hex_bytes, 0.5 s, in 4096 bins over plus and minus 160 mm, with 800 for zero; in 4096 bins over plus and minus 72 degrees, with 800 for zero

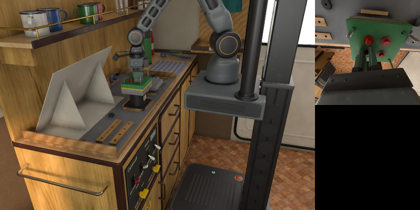R -95 389 1081, 0 100 0, 6 0 100, 11. Base. Camera 1341, -1 44 90, 100 2 0

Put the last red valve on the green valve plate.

8007FE81C800800800BA2800800800
